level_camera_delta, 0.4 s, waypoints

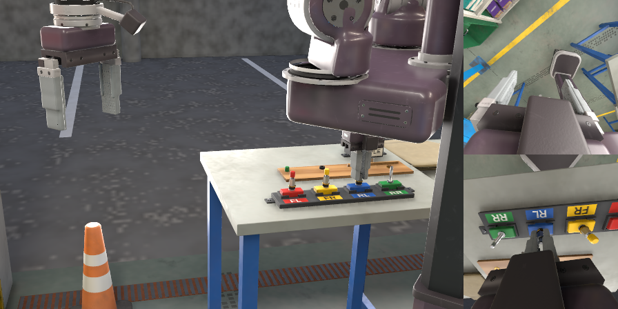R 333 505 1316, 0 100 1, -95 1 -31, 12. L -208 205 768, 0 100 0, 53 0 85, 94. Base. Camera 562, 0 33 94, 100 -1 0

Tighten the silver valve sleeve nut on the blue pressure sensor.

R500501499500500500516 L500500500 B500500500
